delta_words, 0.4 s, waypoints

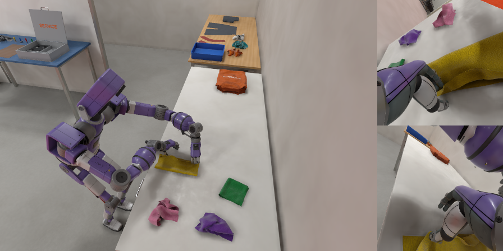R -103 1129 1030, 14 98 15, 66 -21 72, 60, tips 15 9 124, 21 84 125, 4 85 125, -13 85 121. L 51 1131 960, -1 99 16, -6 -16 98, 32, tips 15 -22 124, 21 -70 125, 4 -69 125, -13 -70 121. Base. Camera 1956, 1 66 75, 100 -2 0

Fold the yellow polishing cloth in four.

R left 2 down 1 away 6 open 1t500500500i500500500m500500500r500500500 L right 3 down 1 near 4 tipnear 1 close 13t500494500i500508500m500508500r500508500
